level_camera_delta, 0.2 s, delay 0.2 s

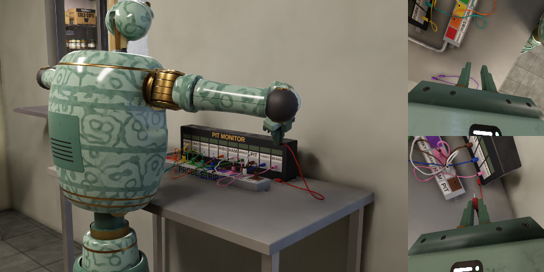R 264 305 1602, 7 85 53, 76 -39 52, 11. L -321 226 1951, 25 96 -15, -51 0 -86, 23. Base. Camera 1311, 0 18 98, 100 0 0

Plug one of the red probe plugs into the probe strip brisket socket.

R472408461503488470489 L500500500500500500500 B500500500
